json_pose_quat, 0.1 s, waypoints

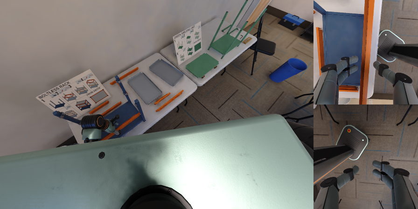R 124 -243 209, -3 7 -100, 59 -80 -7, 31, tips 0 -25 145, 12 23 146, -12 23 146. L 294 228 230, 7 -13 -99, -85 -53 1, 35, tips 0 26 145, 12 -26 146, -12 -26 146. Base. Camera 110 -9 929, 41 -6 -91, -15 -99 0
{"right": {"position": [0.124, -0.243, 0.209], "rotation": [0.037, -0.950, -0.311, 0.003], "gripper": 0.031, "thumb": [0.000, -0.025, 0.145], "index": [0.012, 0.023, 0.146], "middle": [-0.012, 0.023, 0.146]}, "left": {"position": [0.294, 0.228, 0.230], "rotation": [0.039, 0.871, -0.486, 0.065], "gripper": 0.035, "thumb": [0.000, 0.026, 0.145], "index": [0.012, -0.026, 0.146], "middle": [-0.012, -0.026, 0.146]}, "base": [0.000, 0.000, 0.000]}

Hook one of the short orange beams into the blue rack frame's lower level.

{"right": {"position": [0.123, -0.243, 0.209], "rotation": [0.036, -0.949, -0.315, 0.004], "index": [0.012, 0.024, 0.146], "middle": [-0.012, 0.024, 0.146]}, "left": {"position": [0.300, 0.244, 0.263], "rotation": [0.040, 0.839, -0.540, 0.057], "gripper": 0.054, "thumb": [0.000, 0.036, 0.145], "index": [0.012, -0.035, 0.146], "middle": [-0.012, -0.036, 0.146]}}
